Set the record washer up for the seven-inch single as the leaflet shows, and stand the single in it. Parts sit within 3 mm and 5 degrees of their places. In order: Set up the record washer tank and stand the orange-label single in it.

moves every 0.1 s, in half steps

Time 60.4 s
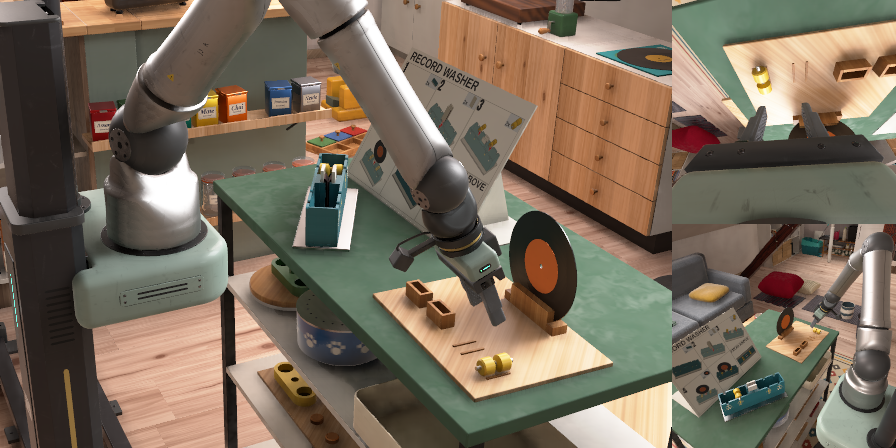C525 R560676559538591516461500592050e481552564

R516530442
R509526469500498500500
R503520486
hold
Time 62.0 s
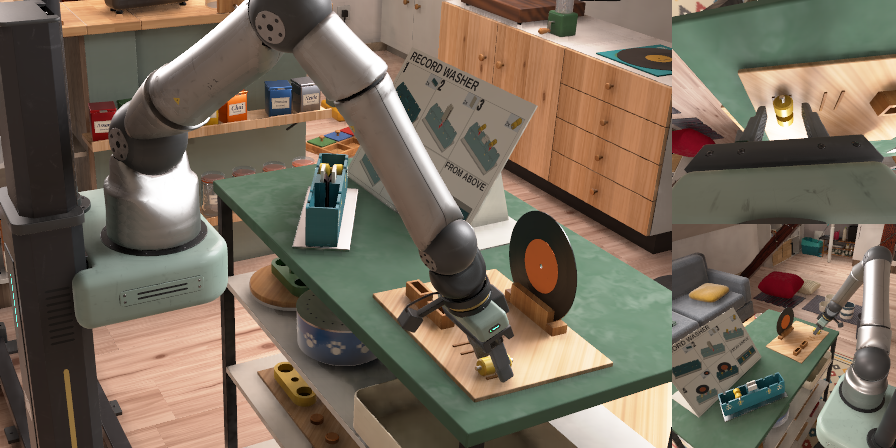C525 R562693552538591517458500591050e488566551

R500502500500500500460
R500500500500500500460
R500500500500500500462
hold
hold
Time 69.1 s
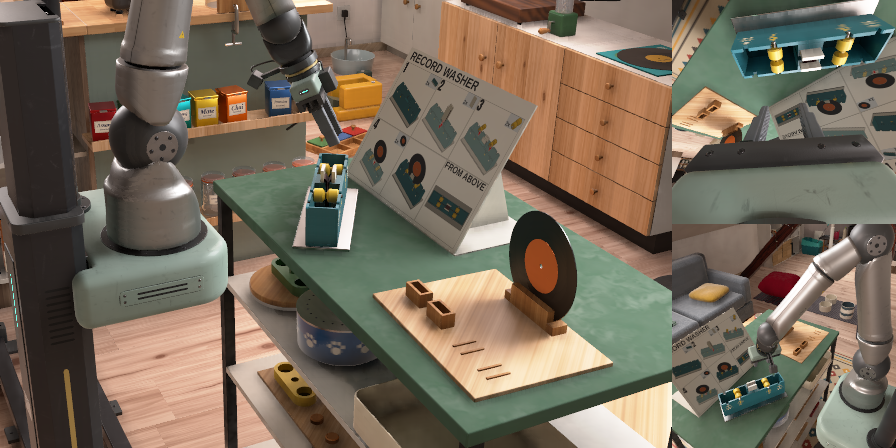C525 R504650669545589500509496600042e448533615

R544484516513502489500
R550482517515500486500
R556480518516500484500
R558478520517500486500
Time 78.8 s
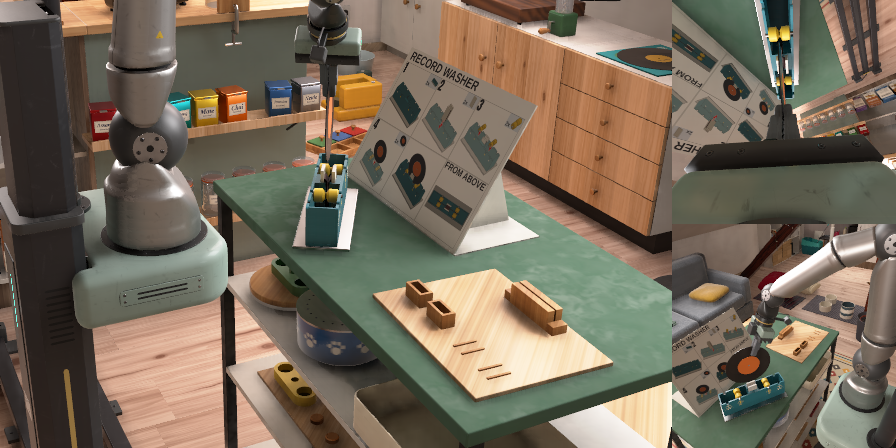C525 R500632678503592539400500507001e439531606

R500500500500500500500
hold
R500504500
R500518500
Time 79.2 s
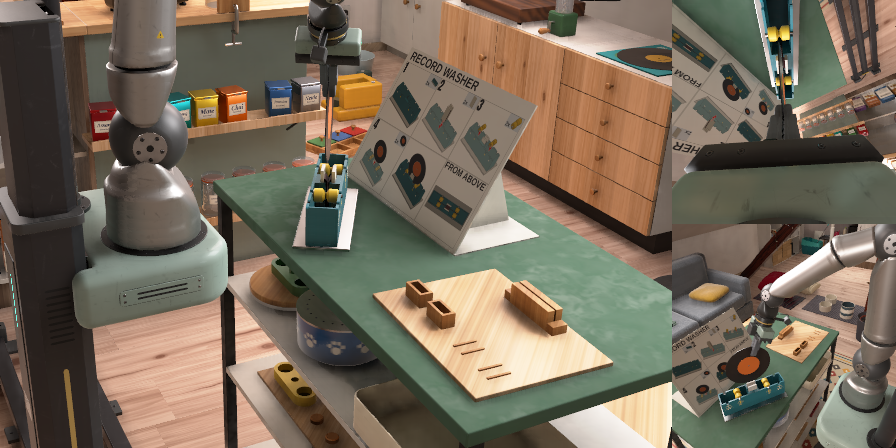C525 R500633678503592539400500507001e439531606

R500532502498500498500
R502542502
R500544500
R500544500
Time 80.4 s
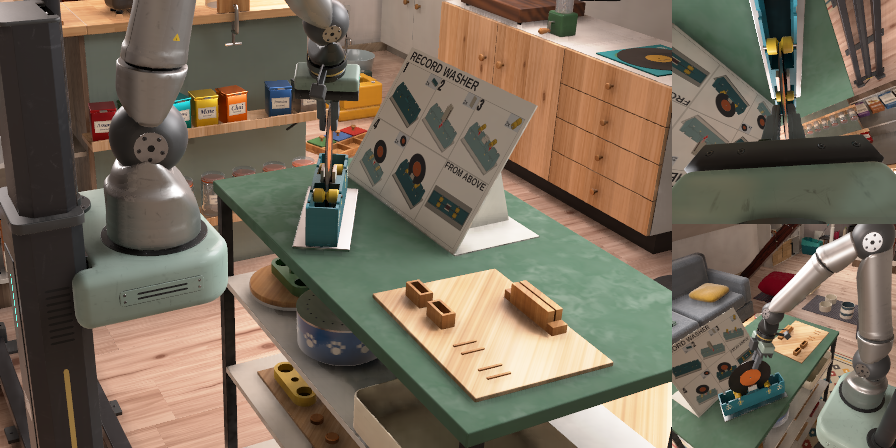C525 R500649678503592538400501507025e451533609

hold
hold
R500492496500500500540
R499478490500500500540
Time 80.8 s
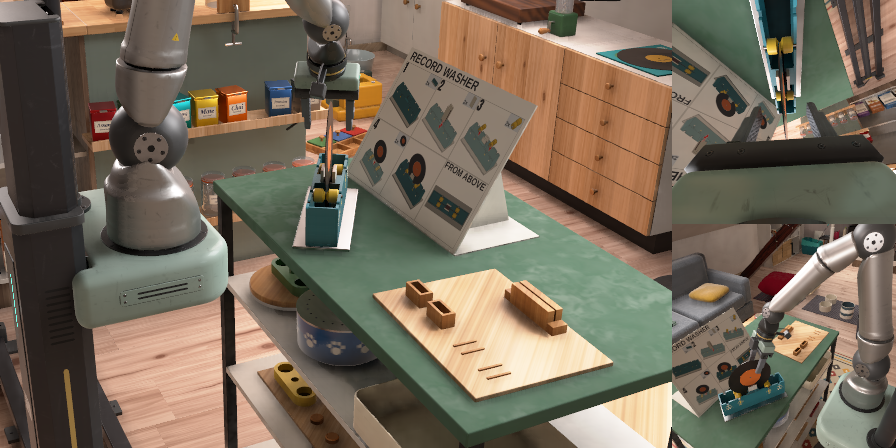C525 R500647678503592538400501507074e450532609

R498460482500500500540
R498444476500500500536
R489436475
R478434478
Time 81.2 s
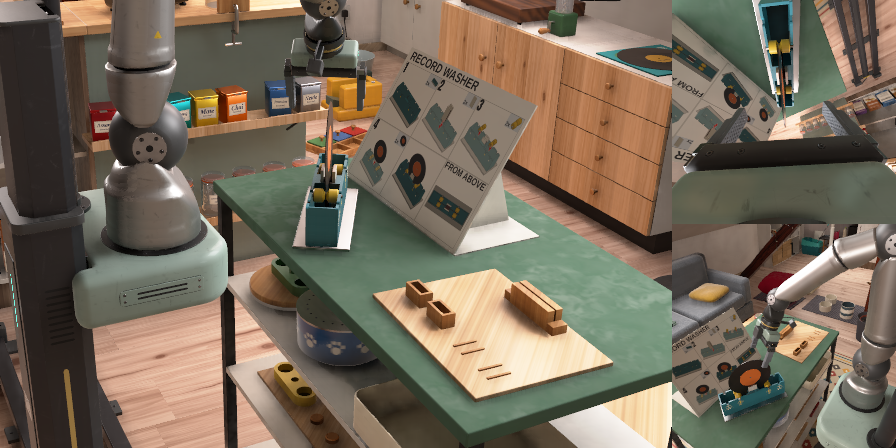C525 R498635673504592539400501507110e437531606

R472438481e417500490
R472444483
R478456486
R483472492
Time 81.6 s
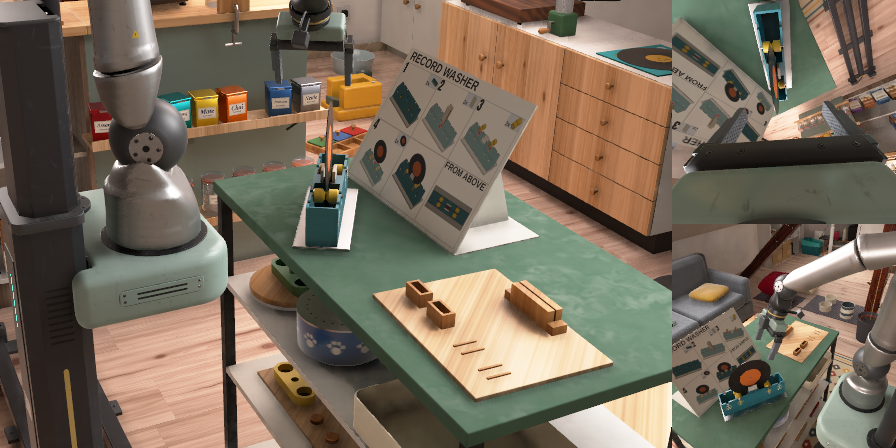C525 R492624669504592539400501507110e421531604

R491486495
hold
hold
R500500500
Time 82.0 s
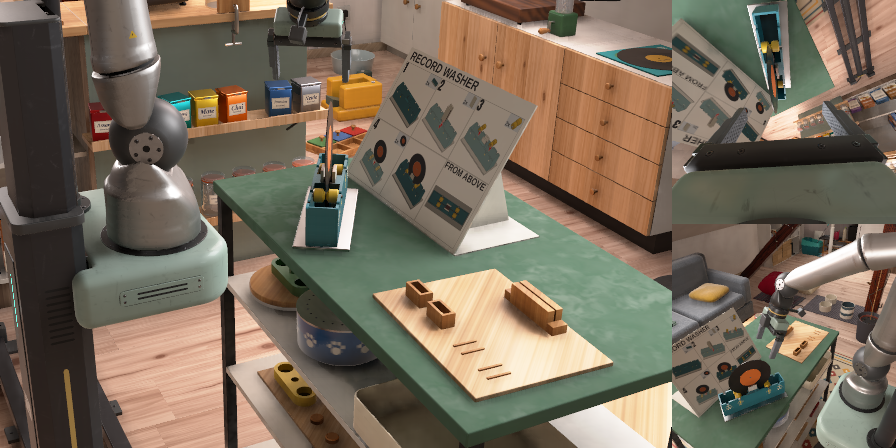C525 R492622669503592538400501507110e419532603

hold
hold
hold
hold
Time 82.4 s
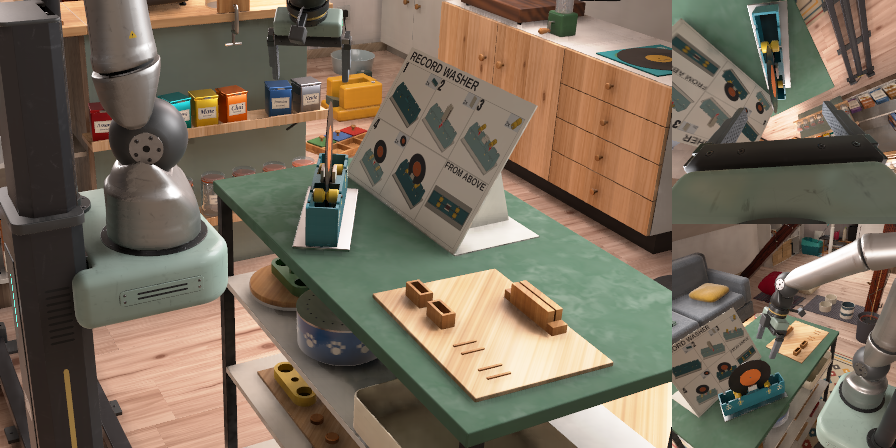C525 R492622669503592538400501507110e419532603

hold
hold
hold
hold
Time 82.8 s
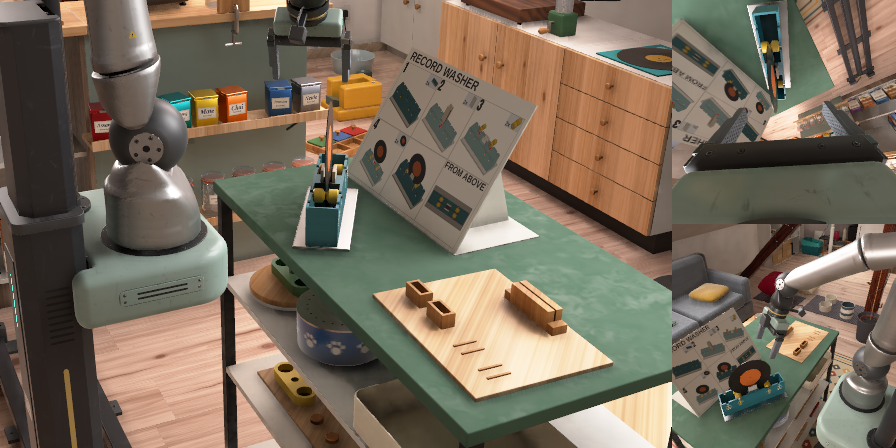C525 R492622669503592538400501507110e419532603

done
